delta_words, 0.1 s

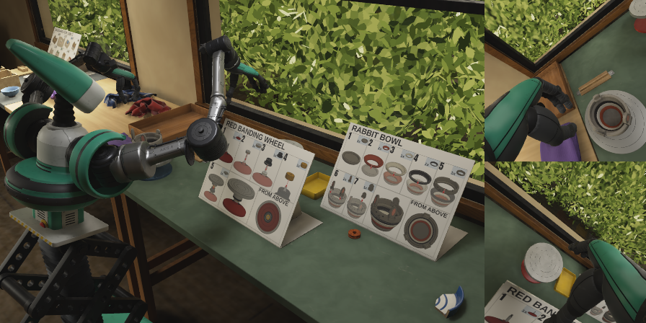R -25 560 1580, 1 100 1, 74 -1 67, 96, tips 15 -22 117, 21 117 119, 4 116 119, -13 117 115, -29 114 95. L -460 609 1761, 1 100 1, -72 1 -70, 24, tips 15 -27 124, 24 -66 126, 7 -66 125, -10 -40 66, -22 -39 60. Base. Camera 1713, -3 45 89, 100 6 0

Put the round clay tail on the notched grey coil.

R right 2 down 1 tipaway 0t499500499i501503497m500500500r500500501l500500500 L right 1 down 2 tipaway 0 close 1t500500500m500501500r500500499l500500500 B500500500
